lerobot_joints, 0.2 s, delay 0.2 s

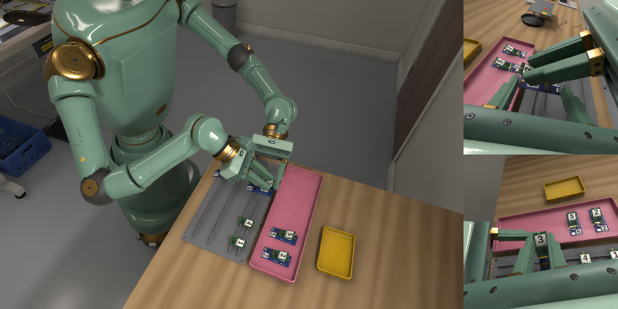R joints 57 37 -39 110 55 -89 -116, 651 -201 105, 77 14 -63, 15 -99 -3, 21. L joints 79 -6 -64 47 -95 53 -69, 636 -189 79, 13 -88 -46, -99 -15 -1, 69. Torso joints 219. Camera 785 -662 732, -30 60 -74, 89 45 0
{"right_j1.pos": 56.8, "right_j2.pos": 36.9, "right_j3.pos": -38.9, "right_j4.pos": 110.3, "right_j5.pos": 54.9, "right_j6.pos": -88.9, "right_j7.pos": -115.9, "right_grip.pos": 19, "left_j1.pos": 79.4, "left_j2.pos": -5.7, "left_j3.pos": -63.7, "left_j4.pos": 46.6, "left_j5.pos": -94.7, "left_j6.pos": 53.0, "left_j7.pos": -69.0, "left_grip.pos": 63, "t1.pos": 218.8}

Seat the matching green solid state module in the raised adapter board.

{"right_j1.pos": 55.3, "right_j2.pos": 37.3, "right_j3.pos": -39.5, "right_j4.pos": 110.4, "right_j5.pos": 52.4, "right_j6.pos": -87.0, "right_j7.pos": -116.4, "right_grip.pos": 9, "left_j1.pos": 79.4, "left_j2.pos": -5.7, "left_j3.pos": -63.7, "left_j4.pos": 46.7, "left_j5.pos": -94.7, "left_j6.pos": 53.0, "left_j7.pos": -69.0, "left_grip.pos": 52, "t1.pos": 218.8}
